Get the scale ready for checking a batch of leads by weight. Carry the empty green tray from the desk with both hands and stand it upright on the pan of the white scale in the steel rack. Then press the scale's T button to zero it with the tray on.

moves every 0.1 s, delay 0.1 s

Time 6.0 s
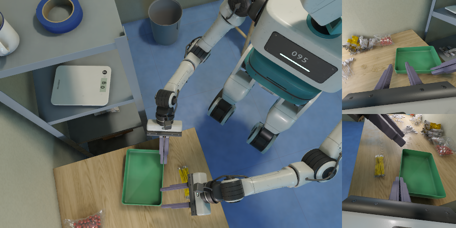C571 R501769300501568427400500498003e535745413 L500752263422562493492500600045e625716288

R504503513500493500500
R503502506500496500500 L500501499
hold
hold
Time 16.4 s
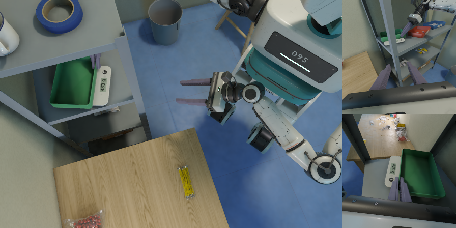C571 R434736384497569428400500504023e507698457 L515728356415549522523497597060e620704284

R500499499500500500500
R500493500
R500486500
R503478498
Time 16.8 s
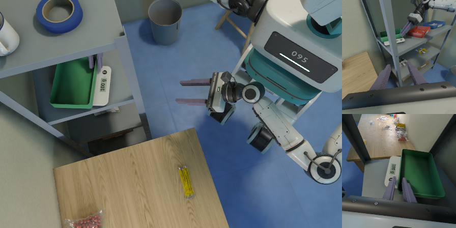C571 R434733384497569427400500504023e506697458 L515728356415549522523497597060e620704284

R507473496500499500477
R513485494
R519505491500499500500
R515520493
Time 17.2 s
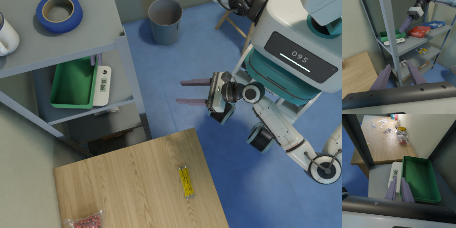C571 R439727381498569428400499503000e508698460 L515728356415549522523497597060e620704284

R507525497
R502521499
R500514500
R499507500
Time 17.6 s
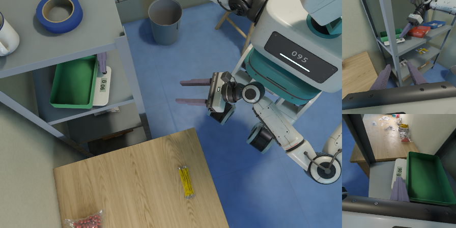C571 R441736380498569427400500502000e510702460 L515728356415549522523497597060e620704284

hold
R500500500
hold
hold
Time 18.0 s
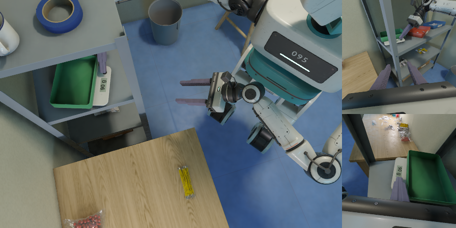C571 R441736380498569427400500502000e510702460 L515728356415549522523497597060e620704284

R500501500
R500503500
R500504500
R500505500
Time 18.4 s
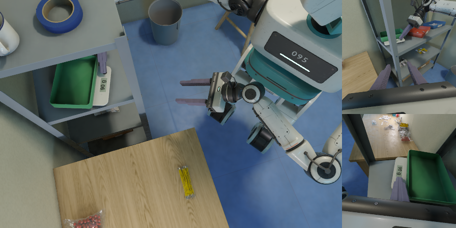C571 R441737380498569427400500502000e510703460 L515728356415549522523497597060e620704284

R500506500
R500507500
R500510501
R501512501
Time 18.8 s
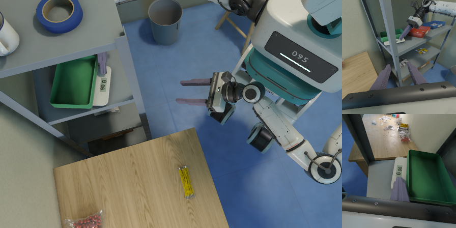C571 R441738380497568427400499503000e510703459 L515728356415548522523497597060e620704284

R500501500500500500500
R500501501501500499500
hold
hold
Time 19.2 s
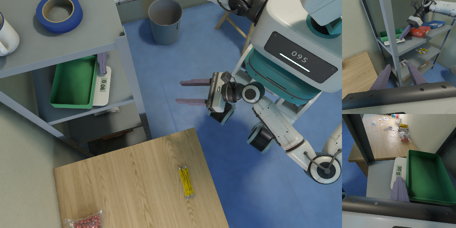C571 R441738380498568427400499503000e510703459 L515728356415549522523497597060e620704284

hold
hold
R509481503501500499500
R518463506
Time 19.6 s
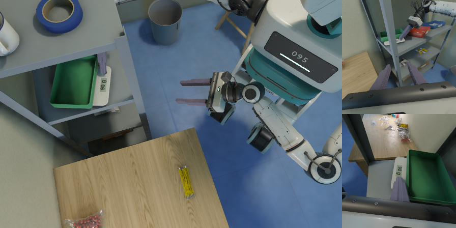C571 R442735381498568427400500503000e511703460 L514728356415549522523497597060e620704284

R529463509501499500500
R538475513501499500540
R538487514500500500540
R532494512500500500540
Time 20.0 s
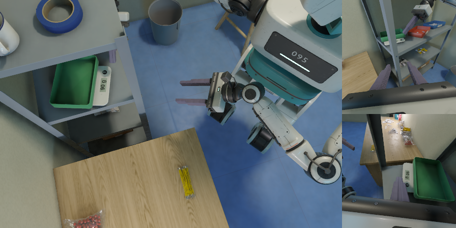C571 R456723386497569428400499503000e519708466 L515728356415549522523497597060e620704284

R523498507500499499540
R514500504500499499540
R507500502500499499540
R502500501500500500524
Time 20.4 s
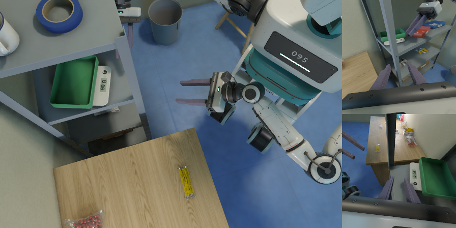C571 R463722388498569428400500502054e523712467 L515728356415549522523497597060e620704284

hold
hold
hold
hold
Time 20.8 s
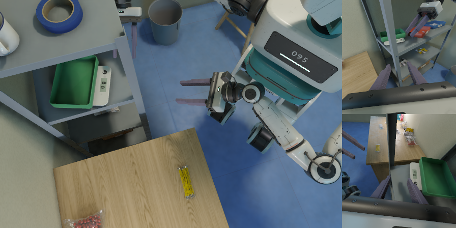C571 R463722388498569428400499503060e523712467 L515728356415549522523497597060e620704284

hold
hold
hold
hold
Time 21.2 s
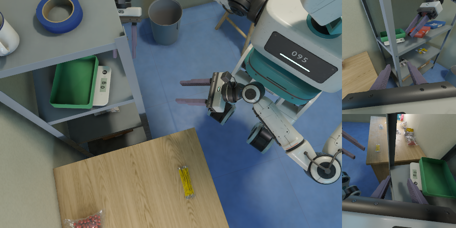C571 R463722388498569428400500503060e523712467 L515728356415549522523497597060e620704284

hold
hold
hold
hold
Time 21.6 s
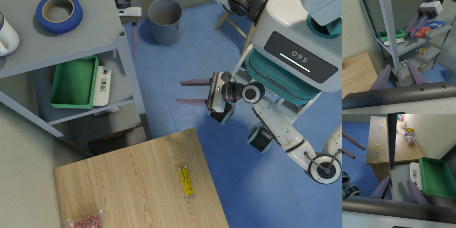C571 R463722388498569428400499503060e523712467 L515728356415549522523497597060e620704284

hold
hold
hold
hold
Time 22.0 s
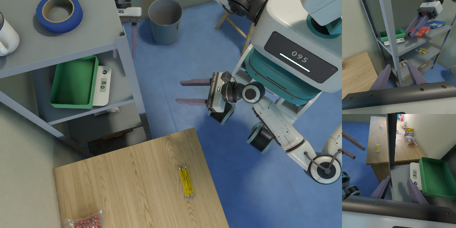C571 R463722388498569428400499503060e523712467 L515728356415549522523497597060e620704284

done
